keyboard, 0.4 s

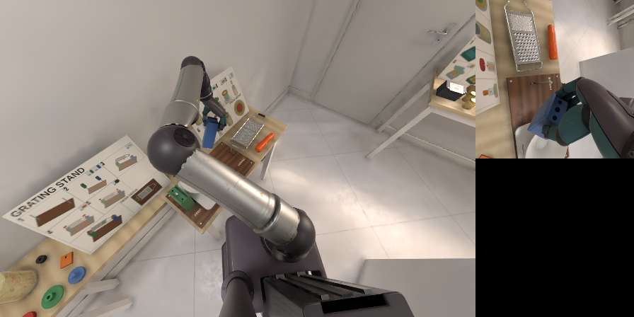R -115 525 510, -34 91 -23, 93 37 9, 40, tips 15 20 124, 21 75 125, 4 75 126, -12 75 121, -28 71 109. Base. Camera 777, 0 85 53, 100 0 0

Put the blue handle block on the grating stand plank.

> d25 r14 w2 i4 e14 l8 x14
